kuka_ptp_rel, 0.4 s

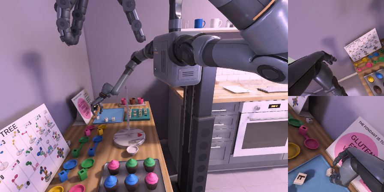R joints 25 79 -73 94 16 -14 72, 524 -396 57, 1 0 -100, 99 13 1, 16, tips 17 24 123, 26 69 125, 6 43 74, -13 40 66. L joints -23 81 67 122 95 -97 20, 392 464 570, 0 0 -100, -100 0 0, 96, tips 17 13 122, 29 -106 123, 6 -107 125, -18 -107 121. Torso joints 790. Base. Camera 396 752 549, -21 -93 -31, -97 23 -3

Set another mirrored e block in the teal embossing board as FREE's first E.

R: PTP_REL {A1 1.70, A2 -0.75, A3 -1.54, A4 -1.07, A5 1.39, A6 0.08, A7 -1.25}
R: GRIP(16.0)
L: PTP_REL {A1 -0.02, A2 0.20, A3 -0.27, A4 -0.23, A5 -0.05, A6 0.23, A7 -0.05}
